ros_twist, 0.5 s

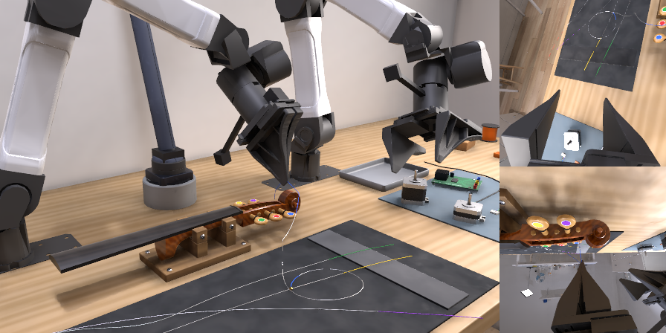R 223 83 86, 77 12 -63, -24 96 -11, 0. L 359 242 119, 41 -48 -77, -90 -7 -44, 75. Camera 760 -410 341, -75 59 -31, 62 78 0

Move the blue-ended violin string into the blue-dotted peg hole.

right_twist: {linear: {x: 0.006, y: -0.002, z: 0.003}, angular: {x: -0.05, y: -0.06, z: 0.00}}
right_gripper: {position: 0.000}
left_twist: {linear: {x: 0.000, y: 0.000, z: 0.000}, angular: {x: 0.00, y: 0.00, z: 0.00}}
left_gripper: {position: 0.075}
